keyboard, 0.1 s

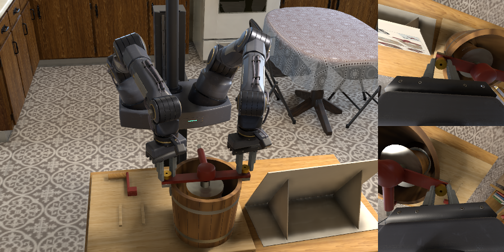R -53 806 1025, 0 100 0, -84 0 -55, 28. L 184 804 1061, 0 100 0, -94 0 -33, 28. Base. Camera 1045, 1 53 85, 100 -2 0

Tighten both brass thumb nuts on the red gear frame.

R> e13 x28 L> e13 x28
